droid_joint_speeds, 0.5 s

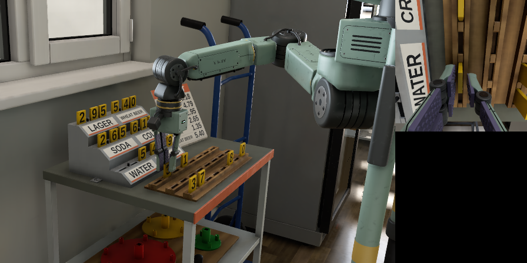R joints 48 102 -94 120 -81 81 -30, 639 85 52, 0 0 -100, -99 -17 0, 16. Torso joints 618. Base. Camera -98 968 485, 57 -77 -28, -80 -60 5

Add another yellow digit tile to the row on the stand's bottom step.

[0.00, 0.00, 0.00, 0.00, 0.00, 0.00, -0.01, 1.00, 0.000, 0.000, 0.000, 0.000]
